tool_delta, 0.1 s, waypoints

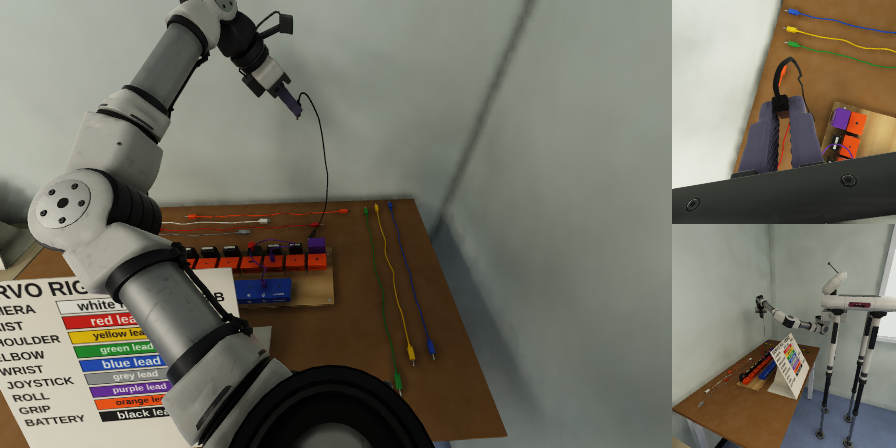R -95 238 595, 47 83 30, 51 2 -86, 11. Base. Camera 1476, 0 72 69, 100 0 0

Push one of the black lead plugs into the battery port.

R509509511507500492489 B500500500
